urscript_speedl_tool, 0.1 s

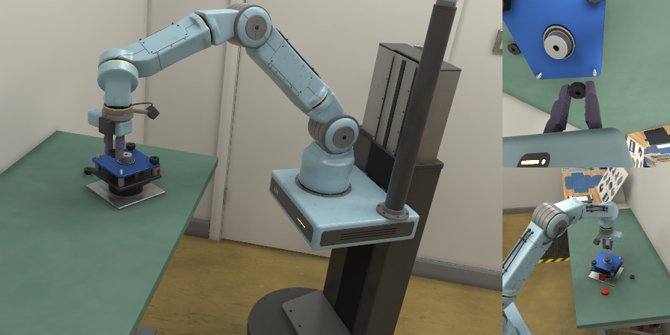R -248 562 1162, 0 100 0, 83 0 -56, 23. Base. Camera 692, 5 44 90, 99 -11 0

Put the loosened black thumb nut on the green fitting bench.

speedl(in_tool([0.012, -0.211, 0.026, 0.00, 0.00, 0.00]), a=5)
rq_move(192)
set_base([0.000, 0.000, 0.00])
